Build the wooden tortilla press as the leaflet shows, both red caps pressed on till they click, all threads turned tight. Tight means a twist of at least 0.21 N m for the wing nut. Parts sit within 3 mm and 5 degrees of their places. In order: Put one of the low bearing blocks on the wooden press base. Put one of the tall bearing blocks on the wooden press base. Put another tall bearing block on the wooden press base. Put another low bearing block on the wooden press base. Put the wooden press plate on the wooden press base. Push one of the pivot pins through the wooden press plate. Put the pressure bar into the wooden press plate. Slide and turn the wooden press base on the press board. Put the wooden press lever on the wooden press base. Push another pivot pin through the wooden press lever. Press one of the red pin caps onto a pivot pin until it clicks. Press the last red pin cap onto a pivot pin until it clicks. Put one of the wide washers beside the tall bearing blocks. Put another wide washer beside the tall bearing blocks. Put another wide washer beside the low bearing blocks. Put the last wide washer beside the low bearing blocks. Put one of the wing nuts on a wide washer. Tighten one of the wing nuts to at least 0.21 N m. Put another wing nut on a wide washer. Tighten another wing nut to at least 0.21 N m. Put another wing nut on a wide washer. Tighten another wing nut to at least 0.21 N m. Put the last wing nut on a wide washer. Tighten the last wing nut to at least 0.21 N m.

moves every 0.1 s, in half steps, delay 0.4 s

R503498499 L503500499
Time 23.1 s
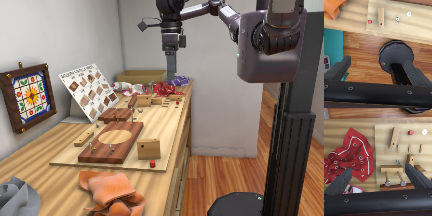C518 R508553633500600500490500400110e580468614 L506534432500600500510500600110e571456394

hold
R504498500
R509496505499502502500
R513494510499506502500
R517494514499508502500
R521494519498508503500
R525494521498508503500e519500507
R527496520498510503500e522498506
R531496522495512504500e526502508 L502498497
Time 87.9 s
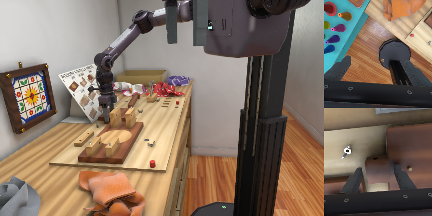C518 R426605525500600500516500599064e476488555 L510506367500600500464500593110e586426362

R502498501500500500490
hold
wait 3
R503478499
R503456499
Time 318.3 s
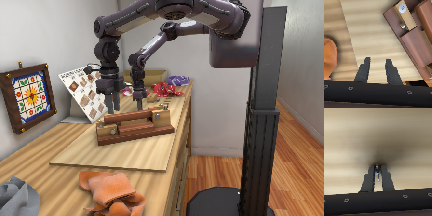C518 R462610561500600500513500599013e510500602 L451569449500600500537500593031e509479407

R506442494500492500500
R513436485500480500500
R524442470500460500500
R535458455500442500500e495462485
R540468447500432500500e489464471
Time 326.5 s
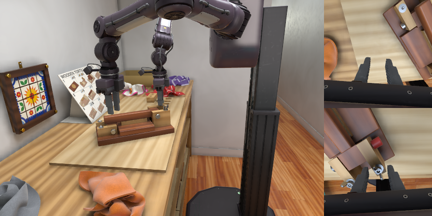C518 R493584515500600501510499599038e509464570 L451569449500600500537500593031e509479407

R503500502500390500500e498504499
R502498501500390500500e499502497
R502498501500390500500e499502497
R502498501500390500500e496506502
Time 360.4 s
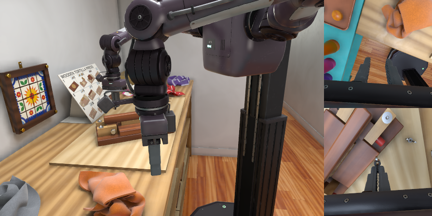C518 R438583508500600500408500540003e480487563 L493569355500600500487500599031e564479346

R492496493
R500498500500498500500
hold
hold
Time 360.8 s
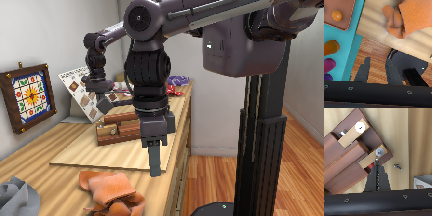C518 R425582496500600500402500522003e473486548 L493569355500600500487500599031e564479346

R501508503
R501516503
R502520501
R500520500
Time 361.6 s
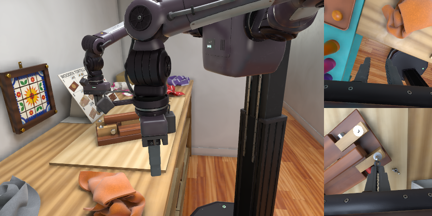C518 R424584495500600500402500519003e472488545 L493569355500600500487500599031e564479346

R502506501
R502504501
R502502501
R502500501
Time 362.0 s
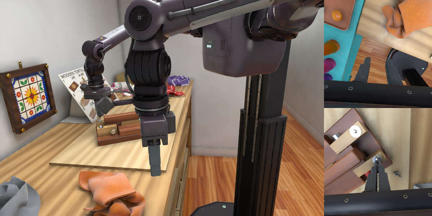C518 R424590495500600500402500519003e471490544 L493569355500600500487500599031e564479346

hold
hold
R507498500499550502500e500504500
R512498495499600502500
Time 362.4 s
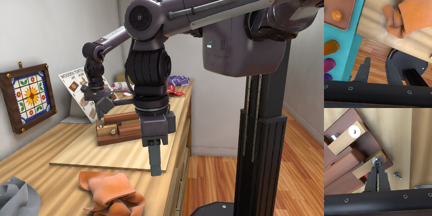C518 R424591495500600500402500519003e471491544 L493569355500600500487500599031e564479346

R513498494499616502500
R512498491497616501500
R509498489497616501500
R505498487500616500500
R503498488500616500500e493502480
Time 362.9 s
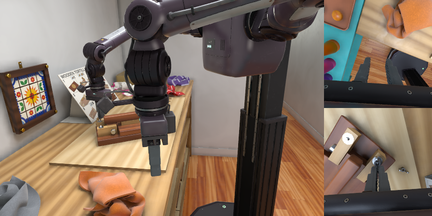C518 R425591494500600500416500554003e471492545 L493569355500600500487500599031e564479346

R501498487500618500500e494496478
R495498488500618500500e492496474
R494498490500616500500e492496474
R492498491500616500500e493504475
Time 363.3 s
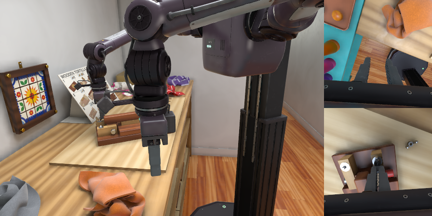C518 R427591492500600500487500599003e472497546 L493569355500600500487500599031e564479346

R490498494500616500500e492500474
R488498497499618502500e493502480
R488498500499616502500e493502480
R487498502500616500500e495504481 Le492500502
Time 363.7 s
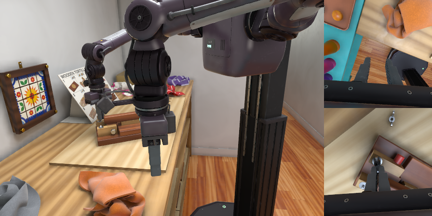C518 R426591489500600500569500573003e470496542 L493569355500600500487500599031e564479346

R488498505500616500500e495504481
R491498508500616500500e495510488
R491498511500616500500e497500489
R495498513500618500500e500496493
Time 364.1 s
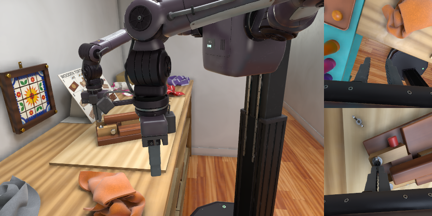C518 R423591487500600500600500493003e470496539 L493569355500600500487500599031e564479346

R496498514500618500500e498504496
R500498516500616500500e502510504
R503498515500608500528
R504498509500568500500
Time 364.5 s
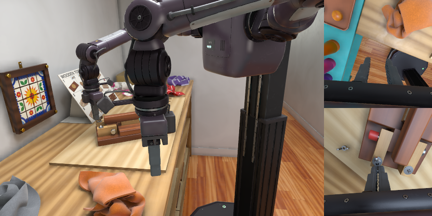C518 R420591489500600501558500418003e469496538 L493569355500600500487500599031e564479346

R502498504499524502500
hold
hold
hold
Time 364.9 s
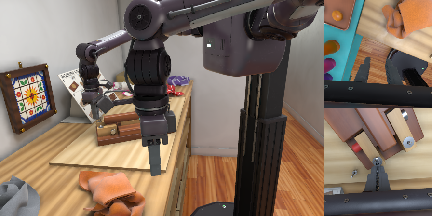C518 R420591492501600500475500403003e470498540 L493569355500600500487500599031e564479346

hold
hold
R504496500500492500500
R515488497500452500500
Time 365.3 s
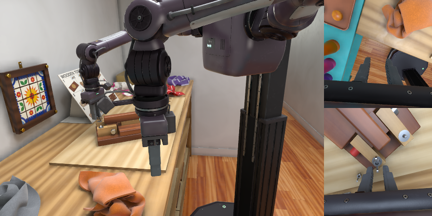C518 R420591492500600500465500406027e470498541 L493569355500600500487500599031e564479346

R526478494500410500500
R521468496500390500500e499454497
R510468499500388500500e498444487
R502476501500388500500
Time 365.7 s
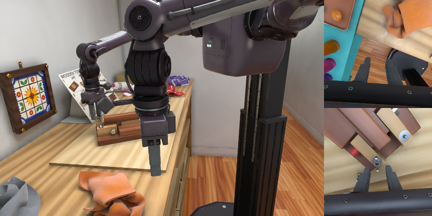C518 R420591492500600500467500405031e470498541 L493569355500600500487500599031e564479346

R502492501500386500500
R502500501500386500500
R502500501500386500500
R501498503500388500500
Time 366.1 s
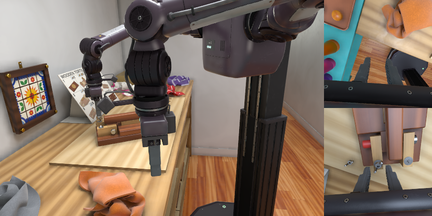C518 R423586491500600500532500405031e471490542 L493569355500600500487500599031e564480346

R503498502500388500500
R503498502499388502500e499492490
R503498502499388502500e499500495
R502498501500386500500e497508494
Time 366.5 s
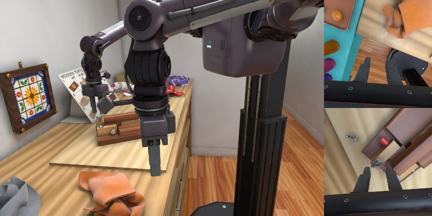C518 R423584491500600500596500472031e471485541 L493569355500600500487500599031e564479346

R501500503500386500500
R501500503500386500500e498504492
R502498501500386500500e499506495
R503498502500388500500
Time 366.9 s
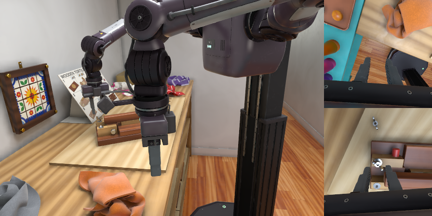C518 R423584491500600500589500545031e471483540 L493569355500600500487500599031e564479346

R503498502499388502500e499500495
R502498501499386502500e498506496
R503500502500386500500e497508494
R502498501500388500500e498504492
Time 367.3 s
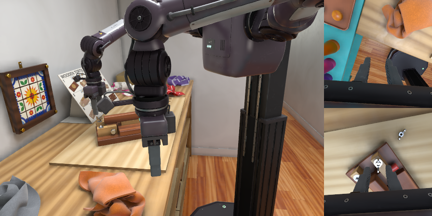C518 R423584491500600500513500599031e471484540 L493569355500600500487500599031e564479346

R502500501500388500500
R502498501500386500500e498502492
R503498502500386500500
R502500504500388500500e499504495
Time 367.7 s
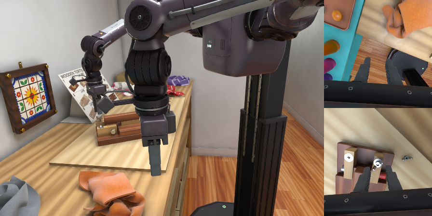C518 R423584491500600500434500575031e471483540 L493569355500600500487500599031e564479346

R502498501500390500500
R502500501500406500500
R502506501500428500500
R503530502500460500500
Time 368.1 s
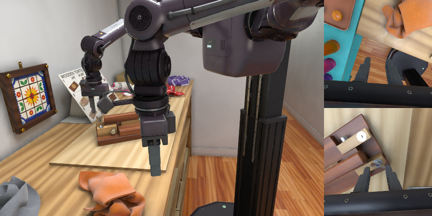C518 R423585491500600500400500499031e471483540 L493569355500600500487500599031e564479346

R502548501500486500469
R501538503
hold
R503498502
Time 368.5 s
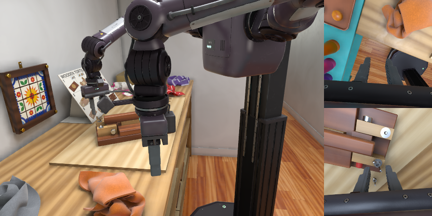C518 R423585491500600500425500434031e471481538 L493569355500600500487500599031e564479346

hold
hold
hold
hold
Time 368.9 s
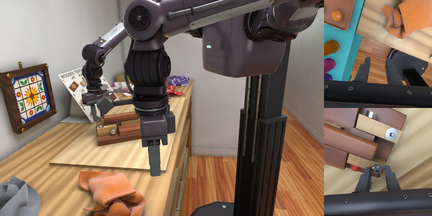C518 R423593491500600500429500429027e470485537 L493569355500600500487500599031e564479346

hold
R503498499499546502500
R503498499499594502500
R503498499500610500500
R503498499498610499500
R503498499499610502500
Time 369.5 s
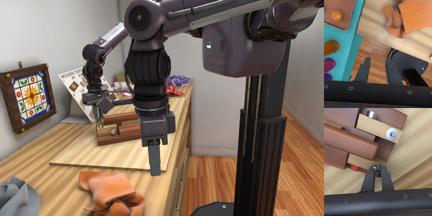C518 R423593491500600500429500430012e470485537 L493569355500600500487500599031e564479346

R503498499499612502500
R502498501499612502500
R500498500499610502500
R500498500499610502500
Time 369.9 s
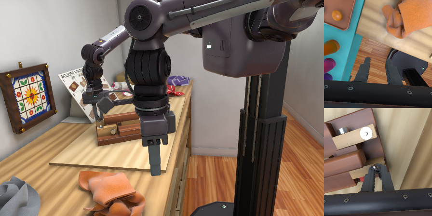C518 R423593491500600500400500497012e470490539 L493569355500600500487500599031e564479346

R500498500499610502500
R500498500499610502500e501514498
R500498500499610502500e499502495
R500498500499610502500e499500495
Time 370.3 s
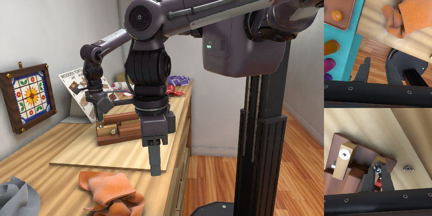C518 R423593491500600500431500573012e470495541 L493569355500600500487500599031e564479346

R500498500500610500500e499496490
R500498500500610500500
R501498503502610501500e501502494
R501498503502610501500e497500489
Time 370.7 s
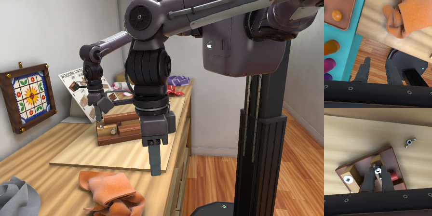C518 R423593491500600500508500600012e471498542 L493569355500600500487500599031e564479346

R501498503500610500500e496496491
R501498503500610500500
R501498503502610501500e497504489
R501498503500610500500
